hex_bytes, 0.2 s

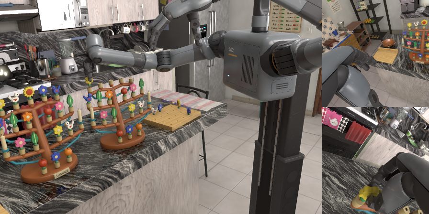R -378 372 1468, -5 100 6, -40 -7 91, 3, tips 16 32 123, 25 59 124, 6 44 68, -13 41 60. L 35 102 755, -10 94 33, 99 7 11, 96, tips 17 13 122, 29 -106 123, 6 -107 125, -18 -107 121. Base. Camera 743, -1 35 94, 100 3 0

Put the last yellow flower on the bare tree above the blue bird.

807800848800800800FFF800800800800800800800800800800800800800800800800800800000800800800800800800800800800800800800800800800
